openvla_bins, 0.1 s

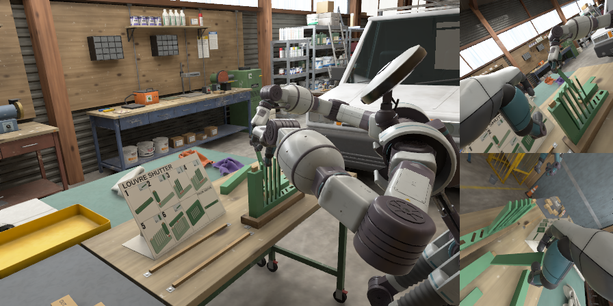R 123 -49 1622, -20 90 40, -43 28 -86, 17, tips 24 32 134, 25 83 136, 9 55 79. L 111 9 1239, -12 70 71, 33 70 -63, 29, tips 24 -24 133, 24 -92 135, 9 -54 92. Base. Camera 708, -6 -95 -30

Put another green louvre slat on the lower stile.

143 127 121 130 114 131 5 128 128 128 128 128 128 128 128 128 128 128 128 128 128 128 63 128 128 128 128 128 128 128 128 128 128 128 128
